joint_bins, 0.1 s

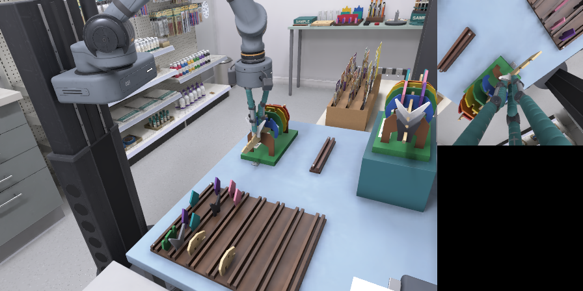R joints 34 -55 42 111 -5 30 -156, 521 47 931, 1 3 -100, -23 -97 -3, 11. Torso joints 853. Base. Camera 696 -759 1342, -31 81 -49, 95 30 -9

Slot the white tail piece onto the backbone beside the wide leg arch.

121 130 129 126 113 133 144 0 128 128 128 128
